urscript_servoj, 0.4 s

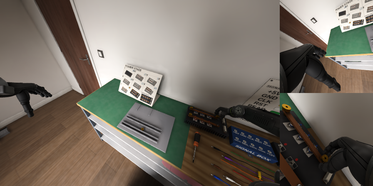R joints 52 79 -81 62 99 -26 -1, 471 -639 81, -1 1 -100, 94 -33 -2, 24, tips 12 21 104, 19 58 105, 5 58 105, -8 34 52, -19 34 47. L joints 156 84 -130 127 86 -80 42, 425 331 404, 0 0 -100, -100 0 0, 81, tips 13 10 103, 18 -89 104, 3 -90 105, -11 -90 102, -24 -88 86. Torso joints 837. Base. Camera 136 -12 664, 75 -10 -65, -13 -99 0
servoj([0.9049, 1.3740, -1.4115, 1.0740, 1.7211, -0.4457, -0.0141]) # right
rq_move(178) # right
set_thumb([0.012, 0.021, 0.104]) # right
set_index([0.019, 0.058, 0.105]) # right
set_middle([0.005, 0.058, 0.105]) # right
set_ring([-0.008, 0.034, 0.052]) # right
set_little([-0.019, 0.034, 0.047]) # right
servoj([2.7299, 1.4737, -2.2727, 2.2156, 1.4948, -1.3908, 0.7318]) # left
rq_move(0) # left
set_thumb([0.013, 0.010, 0.103]) # left
set_index([0.018, -0.089, 0.104]) # left
set_middle([0.003, -0.090, 0.105]) # left
set_ring([-0.011, -0.090, 0.102]) # left
set_little([-0.024, -0.088, 0.086]) # left
set_torso([0.837])
set_base([0.000, 0.000, 0.0000])

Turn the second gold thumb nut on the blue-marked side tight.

servoj([0.8345, 1.1717, -1.1133, 0.5674, 2.2868, -0.9179, -1.2633]) # right
rq_move(177) # right
set_index([0.020, 0.057, 0.105]) # right
set_middle([0.005, 0.057, 0.105]) # right
set_ring([-0.008, 0.034, 0.054]) # right
set_little([-0.018, 0.033, 0.048]) # right
set_base([0.000, 0.000, 0.0001])
